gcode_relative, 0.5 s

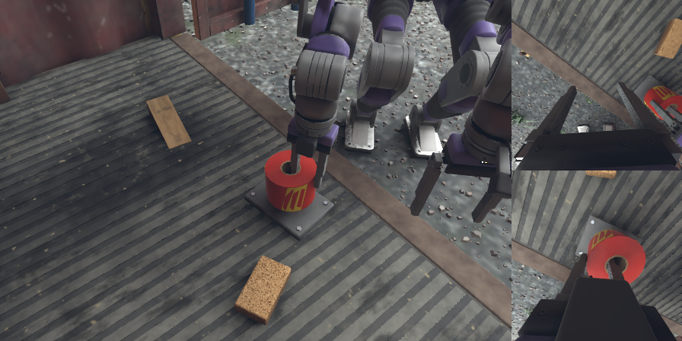R 436 -263 106, 0 0 -100, -30 -95 0, 37. L 566 -53 211, 0 0 -100, 0 -100 0, 80. Camera 955 -291 691, -66 -9 -74, -14 99 0

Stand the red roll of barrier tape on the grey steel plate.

T1 G91 G1 X-0.6 Y1.2 Z-4.6 A-0.2 B0.2 C-1.5 S27.7
